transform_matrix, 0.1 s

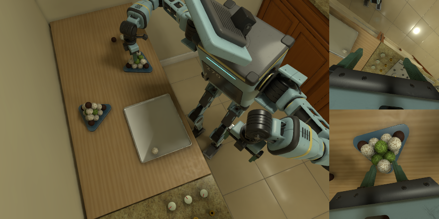R 283 -504 92, 0 0 -100, 25 97 0, 44. L 380 293 325, 0 0 -100, 0 100 0, 110. Base. Camera 772 315 1151, -32 -35 -88, -74 68 -1
right matrix: -0.968 0.250 0.005 0.283 0.250 0.968 -0.005 -0.504 -0.006 -0.003 -1.000 0.092; gripper: 0.044
left matrix: -1.000 -0.001 -0.001 0.380 -0.001 1.000 -0.001 0.293 0.001 -0.001 -1.000 0.325; gripper: 0.110
base: 0.000 0.000 0.000

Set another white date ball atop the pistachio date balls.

right matrix: -0.968 0.250 0.005 0.283 0.250 0.968 -0.005 -0.503 -0.006 -0.003 -1.000 0.098
